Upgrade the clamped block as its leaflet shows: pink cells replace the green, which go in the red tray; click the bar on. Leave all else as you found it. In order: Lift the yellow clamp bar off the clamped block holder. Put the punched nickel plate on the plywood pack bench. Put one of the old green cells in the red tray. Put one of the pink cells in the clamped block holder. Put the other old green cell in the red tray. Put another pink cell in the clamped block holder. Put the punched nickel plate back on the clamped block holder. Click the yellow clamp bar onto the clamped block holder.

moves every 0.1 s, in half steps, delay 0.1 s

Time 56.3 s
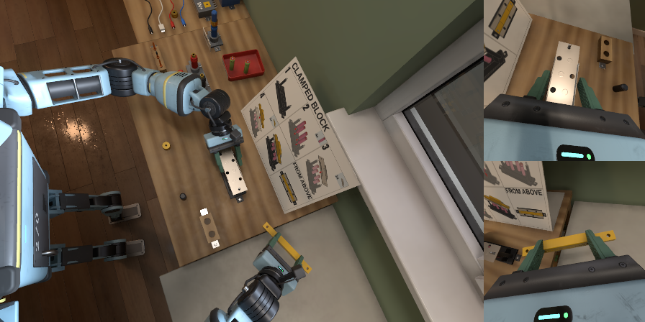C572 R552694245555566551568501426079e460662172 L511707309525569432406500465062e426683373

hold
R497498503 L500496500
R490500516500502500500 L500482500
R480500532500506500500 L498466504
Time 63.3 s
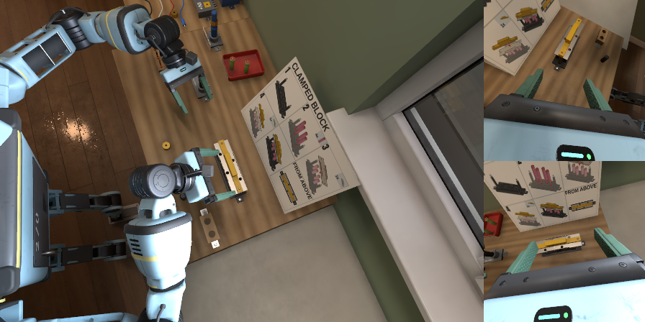C572 R505670294570567524533499406109e470655208 L485683353541569441418500443079e392672406

hold
hold
hold
hold
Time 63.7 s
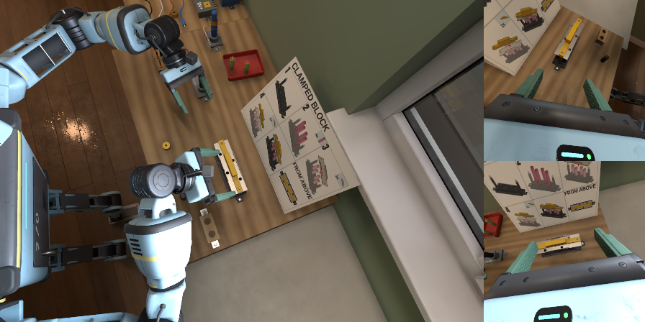C572 R505670294570567523532499405109e470655208 L485683353541569441418500443079e392672406

hold
hold
hold
hold
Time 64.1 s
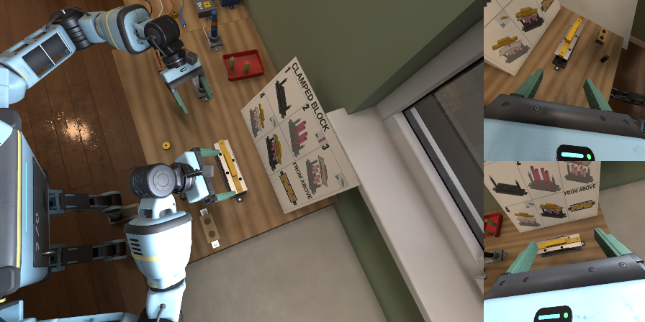C572 R505670294570567523532499405109e470655208 L485683353541569441418500443079e392672406

done
